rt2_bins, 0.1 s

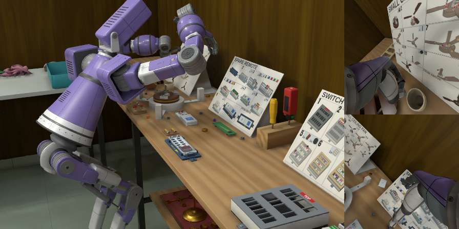R 497 -226 310, 0 0 -100, 100 0 0, 96, tips 15 -12 123, 21 106 124, 4 106 125, -13 107 122. L 654 277 100, 0 0 -100, -59 -81 0, 0, tips 18 -35 107, 19 -54 108, 6 -44 63, -10 -42 56. Base. Camera -764 -1706 696, 55 76 -34, 80 -59 -3

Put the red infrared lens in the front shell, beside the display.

0 128 128 128 128 128 128 0 128 128 128 128 128 128 128 128 128 128 128 128 126 109 129 128 128 124 255 128 128 128 128 128 128 128 128 128 128 128 128 128 128 128
